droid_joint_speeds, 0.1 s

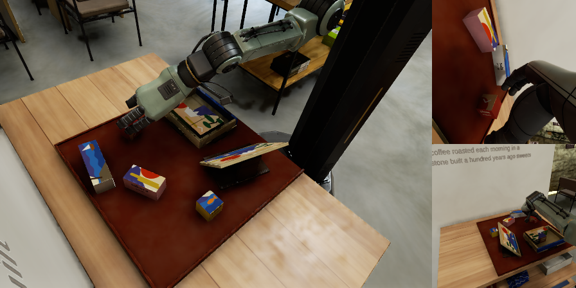R joints -23 7 86 -29 -47 -17, 653 133 87, 39 -52 -76, 80 60 0, 92, tips 20 0 149, 31 112 150, 8 112 150, -13 48 79. Torso joints 732. Base. Camera 667 674 591, -26 -61 -75, -96 28 10

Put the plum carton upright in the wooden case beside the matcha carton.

[-0.02, 0.16, -0.41, -0.58, 0.32, 0.19, 0.20, 0.000, 0.000, 0.000, 0.000, 0.000, 0.000, 0.000, 0.000, 0.000, 0.000, 0.000, 0.000, 0.000, 0.000, 0.000, 0.00]
